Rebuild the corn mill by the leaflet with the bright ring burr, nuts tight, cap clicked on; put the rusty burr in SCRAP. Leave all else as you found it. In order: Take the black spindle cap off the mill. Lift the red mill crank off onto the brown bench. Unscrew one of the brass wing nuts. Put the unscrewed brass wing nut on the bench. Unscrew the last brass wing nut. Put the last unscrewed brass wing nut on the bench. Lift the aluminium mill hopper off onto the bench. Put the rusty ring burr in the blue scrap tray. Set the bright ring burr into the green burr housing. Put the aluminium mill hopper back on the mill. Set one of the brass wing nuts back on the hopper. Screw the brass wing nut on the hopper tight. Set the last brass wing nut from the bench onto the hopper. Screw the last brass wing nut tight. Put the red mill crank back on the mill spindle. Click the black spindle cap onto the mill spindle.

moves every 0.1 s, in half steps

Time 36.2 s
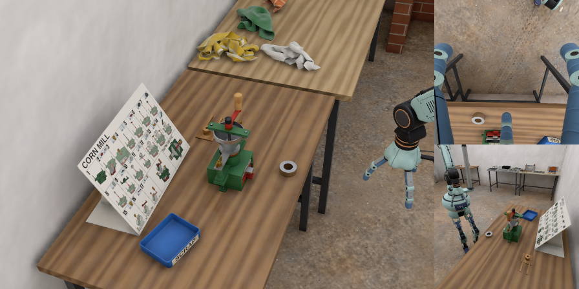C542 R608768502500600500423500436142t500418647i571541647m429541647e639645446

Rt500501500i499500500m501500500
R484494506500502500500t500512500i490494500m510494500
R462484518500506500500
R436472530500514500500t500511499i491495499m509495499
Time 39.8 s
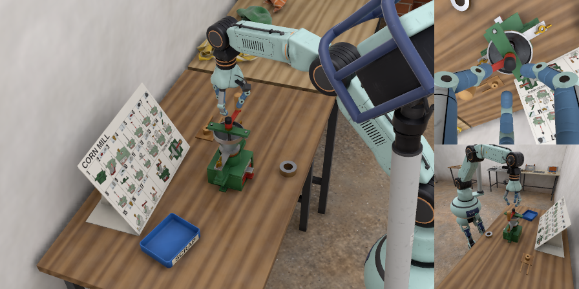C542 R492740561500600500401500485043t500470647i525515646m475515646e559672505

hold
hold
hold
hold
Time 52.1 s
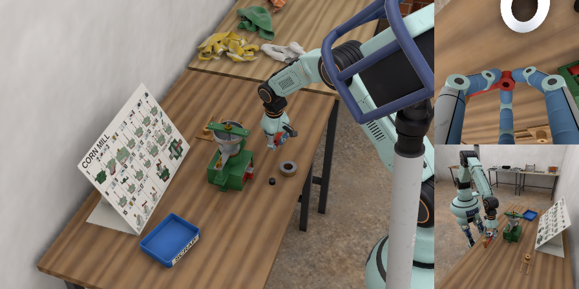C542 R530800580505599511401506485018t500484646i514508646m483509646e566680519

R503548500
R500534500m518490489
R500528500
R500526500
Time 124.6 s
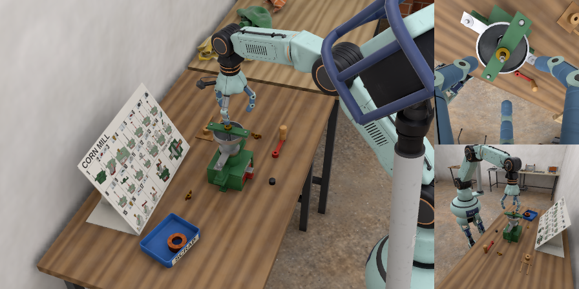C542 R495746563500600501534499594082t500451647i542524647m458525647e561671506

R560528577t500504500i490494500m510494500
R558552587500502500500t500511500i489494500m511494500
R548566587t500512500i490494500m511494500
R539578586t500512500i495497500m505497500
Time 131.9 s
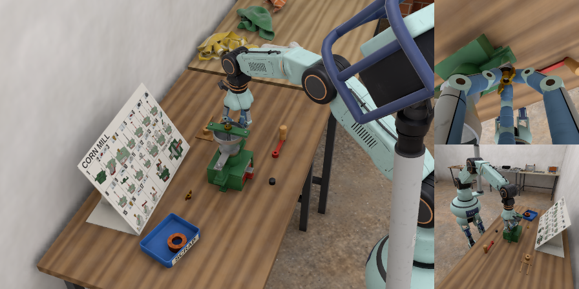C542 R499777581499600500599501516014t500484647i512508646m488507646e557689519

Rt500495500i504502500m496502500
Rt500483499i516508500m484509500
Rt500484500i519510500m481511500
Rt500489500i515508500m487507500
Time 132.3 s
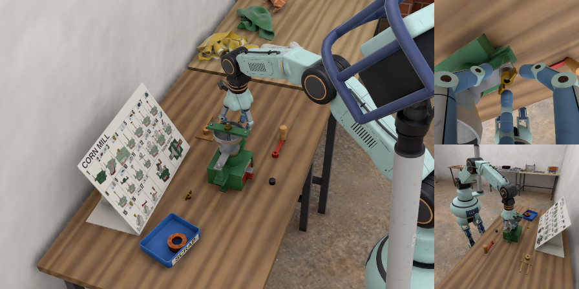C542 R499777581499600500599501516046t500469647i527516646m473516646e557689519

Ri505503500m495503500
hold
R502500501
R510498510
R519496519500500497500
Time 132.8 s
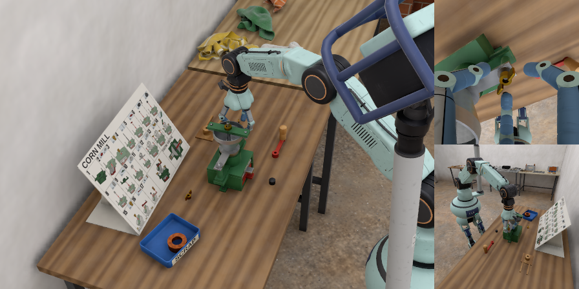C542 R500777582499600500599501516051t500467647i529517646m471517646e557689519

R522496521
R519500519500500500500
R510500510
R505500504
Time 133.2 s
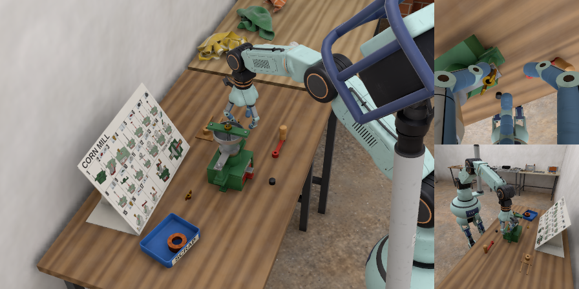C542 R504776585500600500599500516051t500467647i529517646m471517646e558689521

hold
R500500500
R502500501
R514500508
R528500513
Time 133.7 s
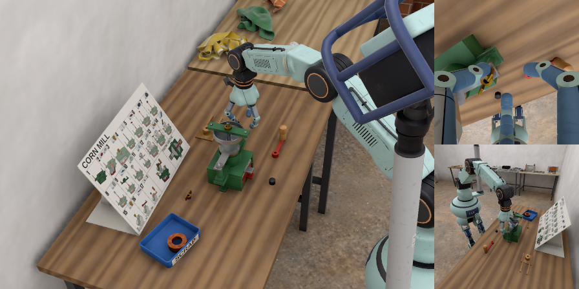C542 R505776586500600500599500516051t500466647i529517646m471517646e559689521

R540500497
R544502478
R526500457t500504499
R499502444
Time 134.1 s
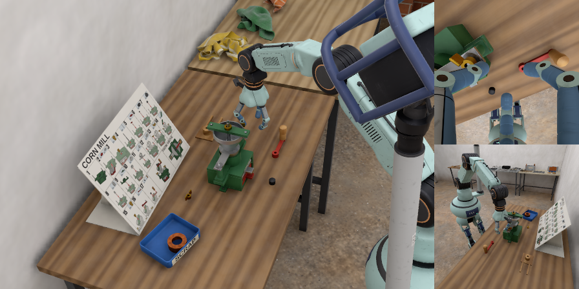C542 R512777583499600501599500515051t500466647i529517646m471517646e563681519

R466500458t500502499
R449500482t500499500
R449502515
R466502539t500496501
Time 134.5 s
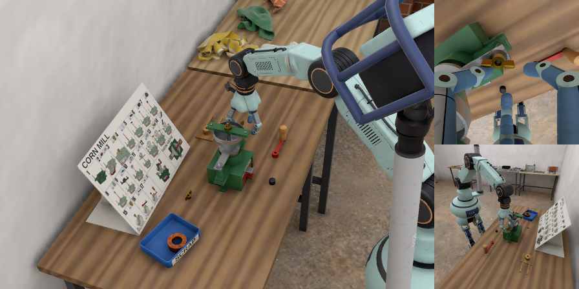C542 R504776579500600500599500516048t500471645i529517646m471517646e559684517

R498502550t500496501
R526500546t500496501
R546500522
R553500492
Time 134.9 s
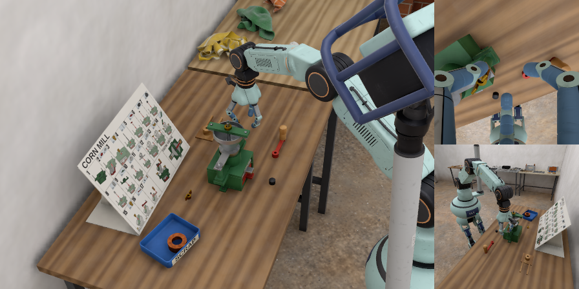C542 R507777587500600500599500516053t500463647i529517646m471517646e560688522

R536500464t500503500
R514502448t500505500
R480500450
R457500468t500501500
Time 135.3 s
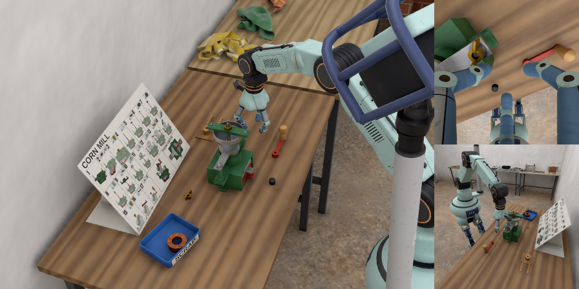C542 R511777579500600501599500515049t500469647i529517646m471517646e563680517

R447502498t500498500
R454502528t500497500
R481502546t500496500
R512500551t500496500
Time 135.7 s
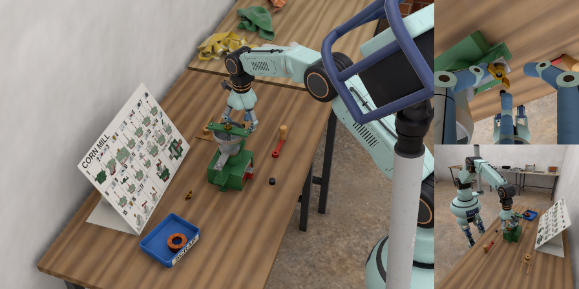C542 R503777582500600500599500516050t500468646i529517646m471517646e558688520

R538500536
R553502509
R545500476t500503500
R527500453
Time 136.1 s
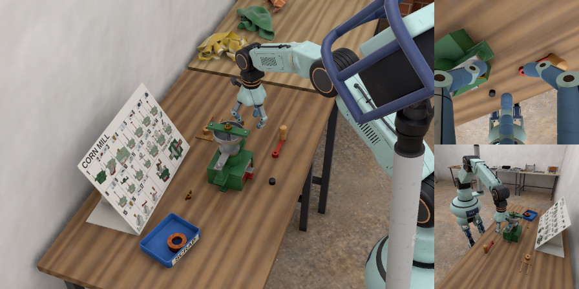C542 R511777586499600501599500515053t500463647i529517646m471517646e562684520

R496500445t500505499
R469500455
R450502483
R448502514t500498501
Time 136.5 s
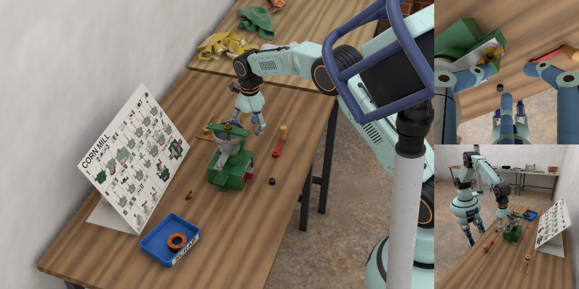C542 R507777578500600501599500515048t500470645i529517646m471517646e561681516

R466502540t500497501
R495502551t500496502
R525500543
R548500523
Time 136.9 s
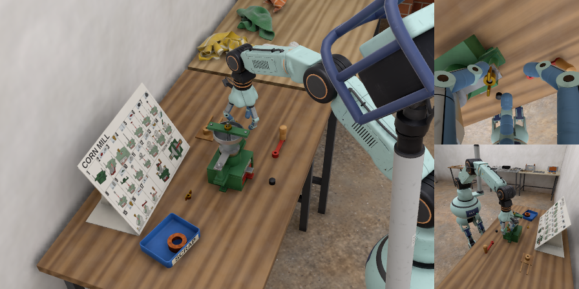C542 R505777586500600500599500516052t500465648i529517646m471517646e559690522

R552500491
R539502464t500503499
R510502450t500504499
R481498449t500503499
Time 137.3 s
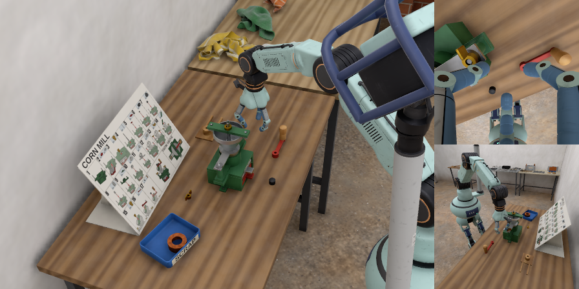C542 R512777582500600501599500515050t500467647i529517646m471517646e563681518

R458500469
R448502496t500498500
R465502527
R489502542t500496500
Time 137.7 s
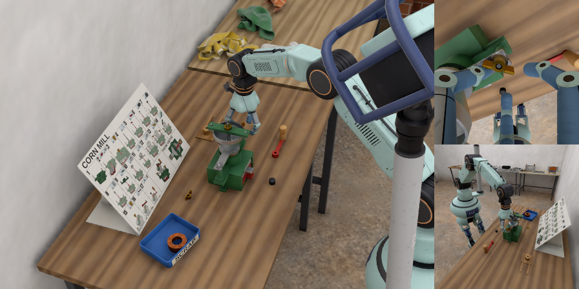C542 R504777580500600500599500516049t500469646i529517646m471517646e559685518

R511500543
R521500535t500499500
R526500522
R528500509t500503500
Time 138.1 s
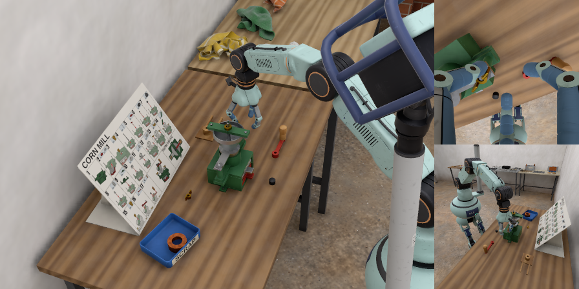C542 R507777587500600500599500516054t500463647i529517646m471517646e560689522

R526500499t500505499
R522500494t500506499
Rt500508499
Rt500510498
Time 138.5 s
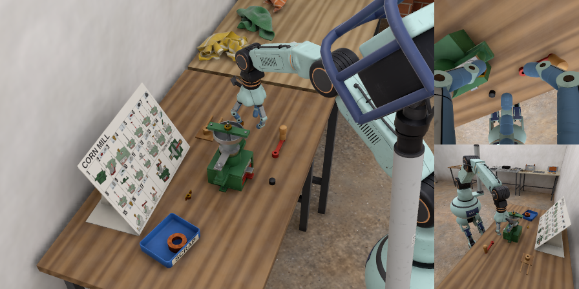C542 R510777586499600501599501515055t500461648i529517646m471517646e562685521

R507500498t500511498
Rt500512498
Rt500512497
R508500496t500513497
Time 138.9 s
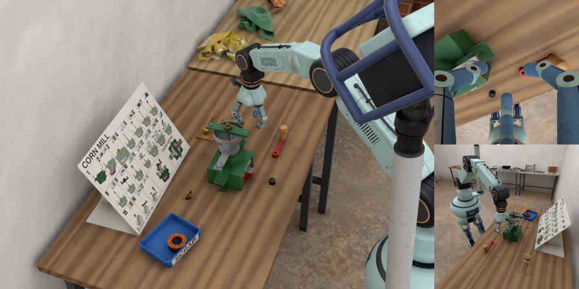C542 R510777586499600501599500515053t500463647i529517646m471517646e562685521

R509502484
R510504473t500512497
R506504465t500511497
R500502460
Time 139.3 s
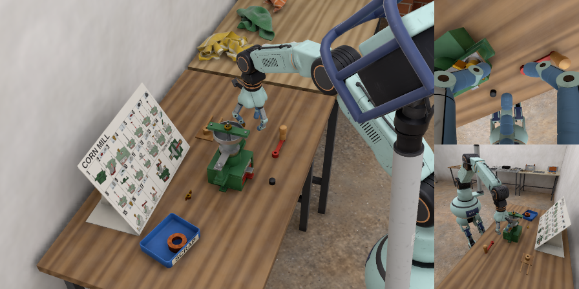C542 R511778584499600501599501514050t500468646i529517646m471517646e562682519

R498502459
R499502457
R500502460t500503499
Rt500501499
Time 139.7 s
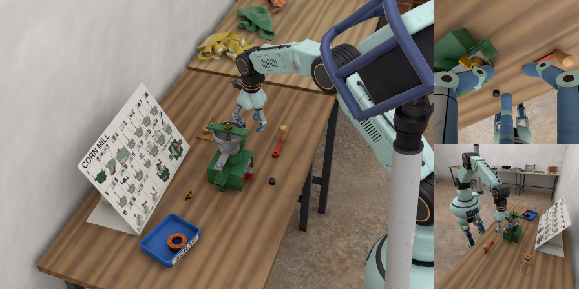C542 R510778583499600502599501511046t500474645i529517646m471517646e562681518

Rt500499500
Rt500498500
Rt500500501i497498501m503498501
R505500479t500498501
R510498497i497498500m503498500
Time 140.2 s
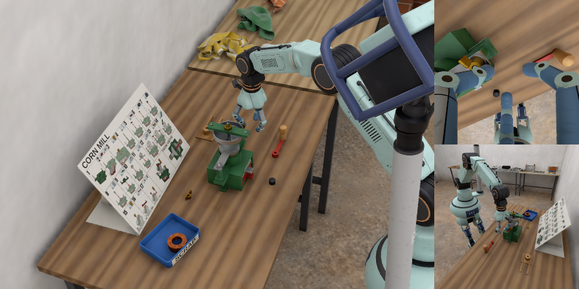C542 R510778583499600501599501511044t500472646i527516647m473516647e562682518

R507490510t500505499i492495497m508495497
R505478521t500500501i499499500m501499500
R498458516500490500500t500499501
R486444502500484500500
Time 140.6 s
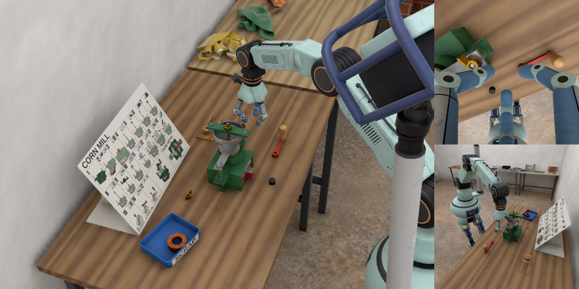C542 R511773586500600500599500516039t500472647i524514646m476514646e563684520

R458434479500468500500
R428434462500452500500
R411442449498438499500
R403450439500426497500
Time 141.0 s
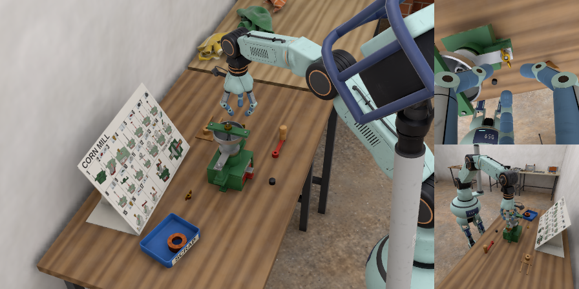C542 R497759579500600500588500548042t500471647i525514647m475514647e557685516

R404462432500418500500
R404468422500408500500
R410484416498404499500
R412498413498402499500
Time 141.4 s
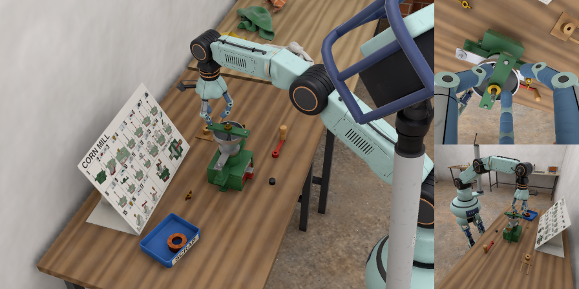C542 R477752563501600501539499592042t500471647i525514647m475514647e546691510

R418522410499400502500
R429544411499400502500
R445570420498402499500
R457592434498406499500
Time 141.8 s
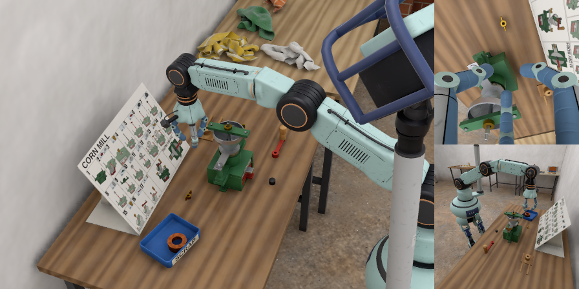C542 R462761544500600501466500594042t500471647i525514647m475514647e538696501

R468610449499410502500
R478618462499416502500
R488614476500428500500
R493610485500440500500
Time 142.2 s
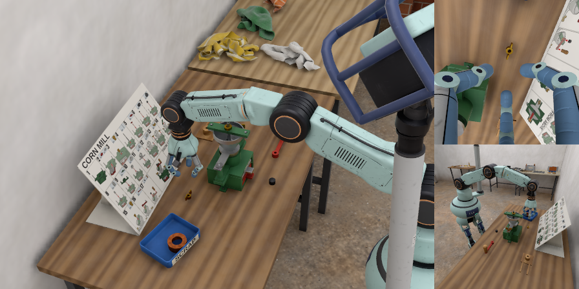C542 R457786535500600501418500557042t500471647i525514647m475514647e533702498

R498580493500460500500
R500552497500478500500
R498530499499488502500
R500524500499492502500
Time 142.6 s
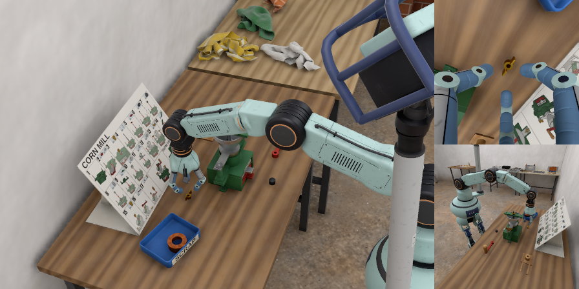C542 R456799533500600500407500538042t500471647i525514647m475514647e531708499

R500514500500496500500
hold
hold
hold
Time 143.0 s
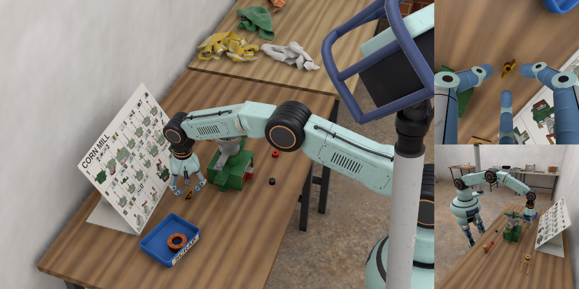C542 R456801533500600500407500536042t500471647i525514647m475514647e531709499

R498516506500508500500
R496534509500514500500
R495540506500510500500
R498536503500506500500
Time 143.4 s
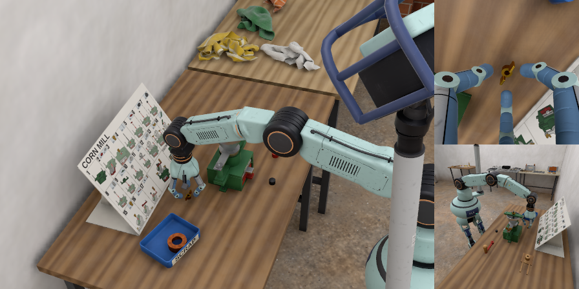C542 R455807535500600500410500543042t500471647i525514647m475514647e530714500

R499532502
R499528502
R500518500
hold
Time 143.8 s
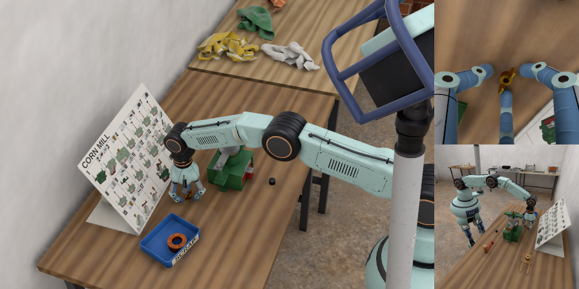C542 R455812535500600500410500543041t500471647i525514647m475514647e529719500

hold
R502502501t500506500i496498500m505497500
R502500501
Rt500506500
Rt500506500i496498500m505497500
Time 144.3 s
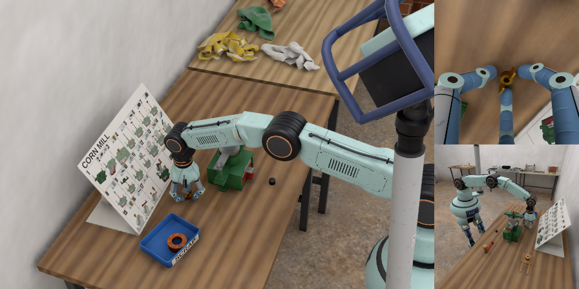C542 R455812535500600500410500543032t500477647i522512647m479512647e529718500

Rt500506500i496498500m505497500
Rt500506500i496498500m505497500
Rt500506500i496498500m505497500
Rt500506500i496497500m505497500
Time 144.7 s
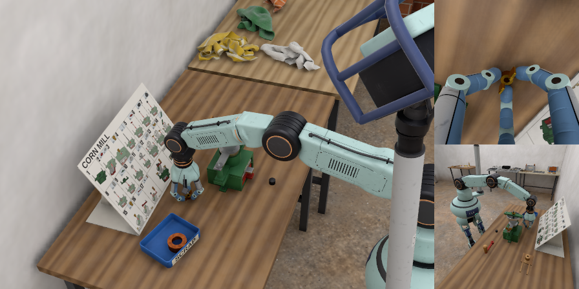C542 R456811535500600500410500543021t500484647i518510647m484509647e529718500

Rt500506500i496497500m505497500
Rt500501499i495497500m501500499
Ri495497500
Ri494496499
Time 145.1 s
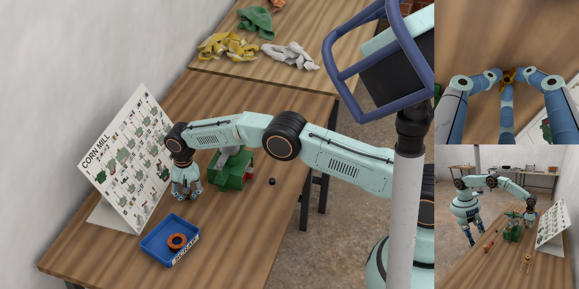C542 R455811535500600500410500543016t500485647i514509648m486509647e529718500

Ri494496499
Ri494496499
R500500500t500505498i494496497m504497498
R500494500t500511495i490493493m511493494
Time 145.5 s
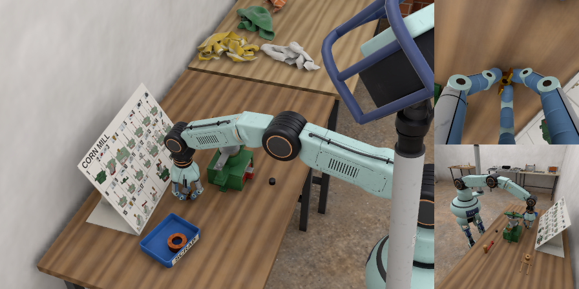C542 R455811535500600500410500543014t500484647i511507647m486509646e529718500

R501472498500496500500t500514493i487491491m516490491
R507444498500490500500t500511494i490493493m512492493
R520412493500476500500
R537390487500464500500t500510495i490495494
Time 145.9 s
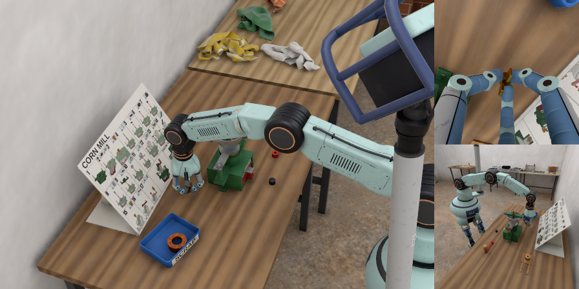C542 R457800534500600500406500535011t500486646i510506646m488508646e532708499

R557384487500454500500t500511495i490494494m511491493
R572394493498450499500t500512494i488493493m513489492
R582402506498450499500t500514493i486492491m515488490
R583416519500456497500
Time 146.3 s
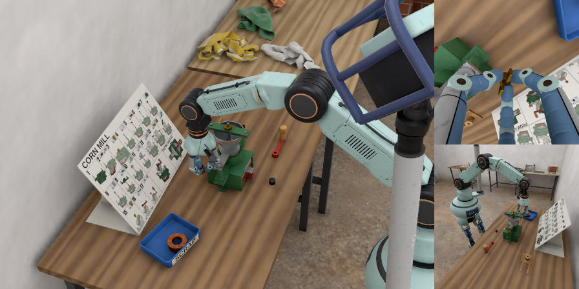C542 R471777533499600500400499500011t500486646i510506646m488508646e545681497

R567444524500470497500
R545472526500482497500
R524504518
R508526506
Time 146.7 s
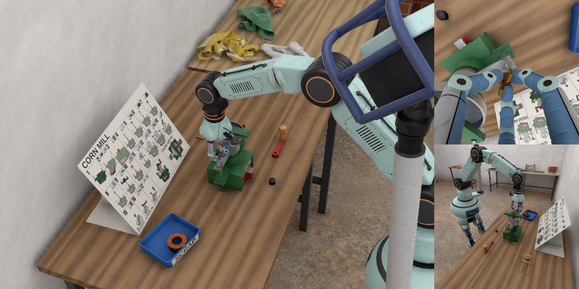C542 R482770538500600500401500485011t500486646i509506646m488508646e552673497

R502524501500498500500
Rm515487490
hold
hold
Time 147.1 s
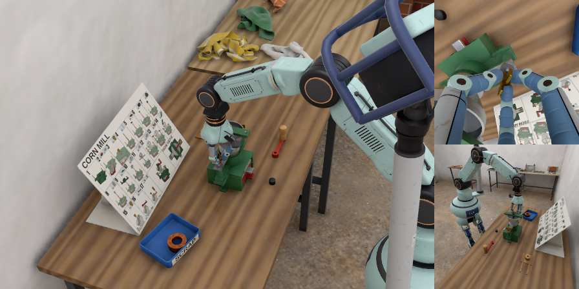C542 R482773538500600500401500484011t500486646i509506646m487507646e552674498

R497508498502500497500
R495516494
R496518495504502498500t499515492i487492492m516487489
R500514497503500500500
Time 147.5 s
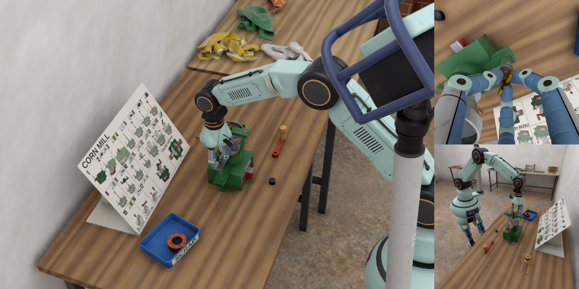C542 R482776537502600502401502485011t500486646i509506646m487507646e550675497

R501508498500500500500
R500502500
Rt499514493i488492493
hold
Rt499511495i491494495m512490493
Rt500504498i497498498m504496498
Rt500499500i501501500m499501500
